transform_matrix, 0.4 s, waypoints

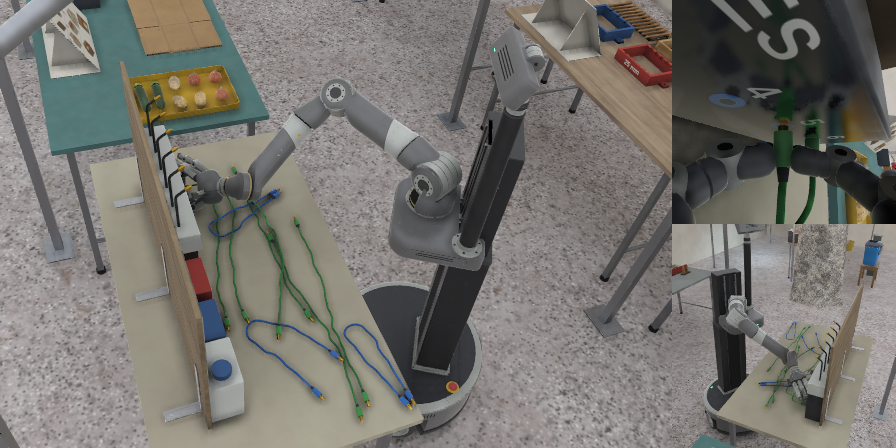R 865 -21 858, 88 -22 -43, 29 -48 83, 8, tips 0 -17 157, 30 103 173, 0 14 159, -30 98 175. Base. Camera 230 1498 2454, 5 -68 -73, -98 -17 9
matrix: 0.384 0.288 0.877 0.865 0.851 -0.479 -0.215 -0.021 0.358 0.829 -0.430 0.858; gripper: 0.008; thumb: 0.000 -0.017 0.157; index: 0.030 0.103 0.173; middle: 0.000 0.014 0.159; ring: -0.030 0.098 0.175
base: 0.000 0.000 0.000

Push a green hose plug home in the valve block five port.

matrix: 0.382 0.286 0.879 0.878 0.851 -0.480 -0.214 -0.012 0.360 0.829 -0.427 0.860; gripper: 0.000; thumb: 0.000 0.001 0.146; index: 0.030 0.099 0.175; middle: 0.000 -0.015 0.140; ring: -0.030 0.096 0.176
